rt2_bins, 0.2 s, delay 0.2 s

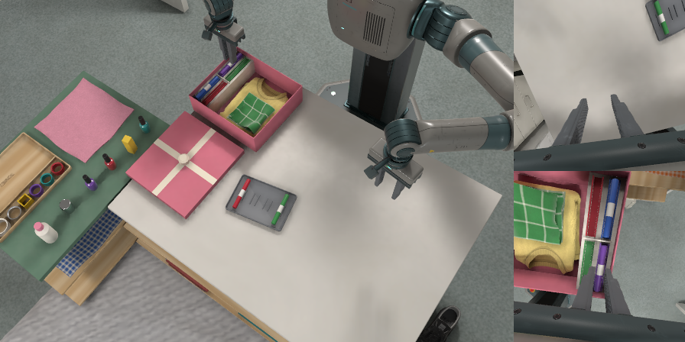R 381 -342 113, 0 0 -100, -5 -100 0, 18. L 558 338 212, 0 0 -100, -15 -99 0, 46. Base. Camera 1190 505 1527, -32 -33 -89, -59 80 -8

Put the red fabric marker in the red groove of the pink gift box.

0 132 137 139 128 128 128 214 128 128 128 128 128 128 164 128 128 128
